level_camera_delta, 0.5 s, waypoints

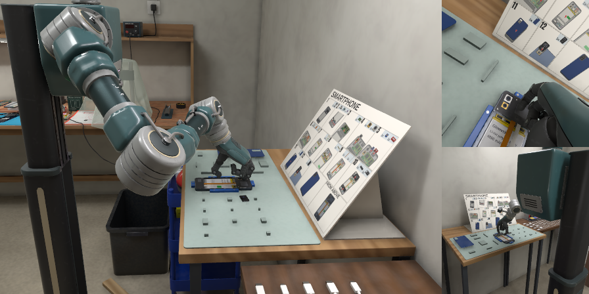R 40 429 944, -15 98 12, 99 14 10, 38, tips 15 10 114, 15 84 115, 6 44 74, -9 40 66, -22 40 59. Base. Camera 1306, 1 33 94, 100 -2 0

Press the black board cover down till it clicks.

R500512500500500501501t500499500i500500500m500500500r500500500l500500500 B500500500
